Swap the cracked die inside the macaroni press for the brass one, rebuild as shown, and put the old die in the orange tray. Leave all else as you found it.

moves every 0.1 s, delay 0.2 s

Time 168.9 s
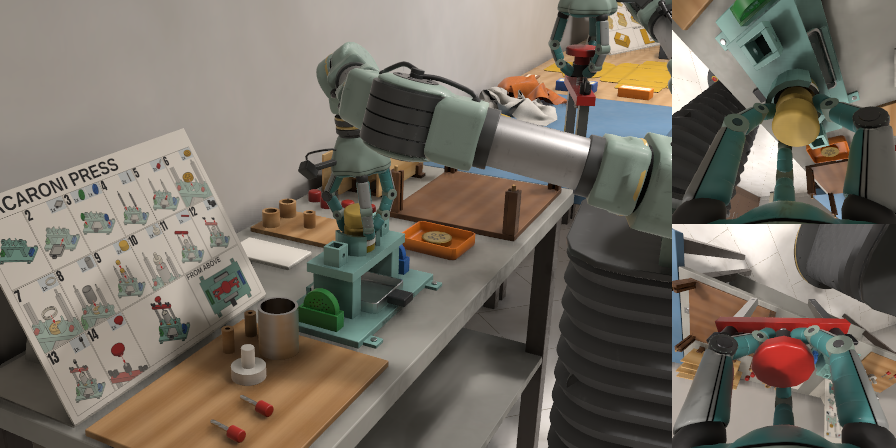C522 R606573611500600500440500420020t500481646i515508645m484508645e650548654 L515624557513599499414512550031t500543646i514493650m489495645e523563489

Rt502538472 Lt500495501i499503499m499500501
Rt502538472 Lt500492499i500501499m498500501
Rt502538472 Lt500511500i502496500m497498500
Rt502538472 Li502495500
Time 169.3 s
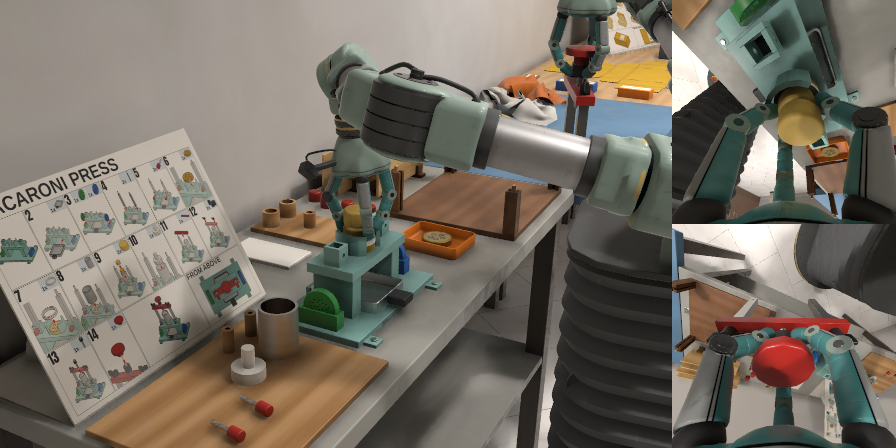C522 R606574611500600500440500420020t500481646i515508645m484508645e650548654 L515624557514599499414512550032t500546648i513494649m489496645e523563489

Rt502538472 Lt500511500i502496500m496499500
Rt502538472 L501501498t500511499i501499499m496499500
Rt502538472 Lt500510499i498503498m495499500
Rt502538472 Lt500506499m494498501
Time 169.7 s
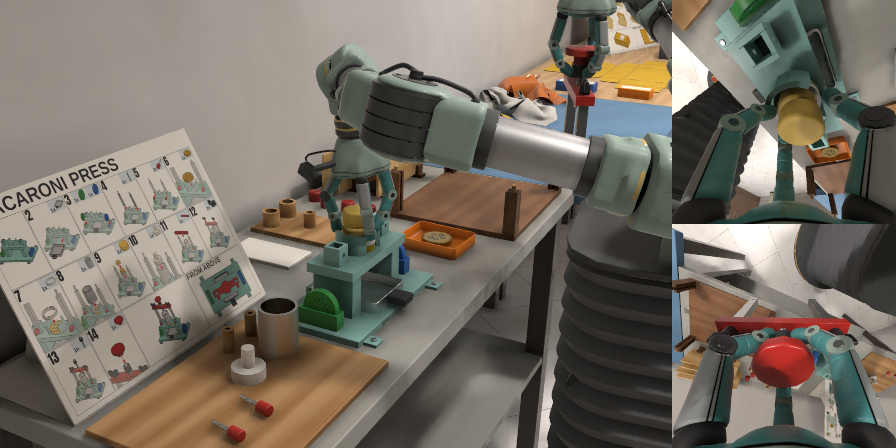C522 R606574611500600500440500420020t500481646i515508645m484508645e650548654 L515625557514599499414512550042t500557648i514489649m489495644e523564489

Rt502538472 Lt500502500i498503499m493498503
Rt502538472 Li497505498m494498503
Rt502538472 Lt500499500i497506498m495499502
Rt502538472 Li498506498m496499502
Rt502538472 Li499504499m498499502
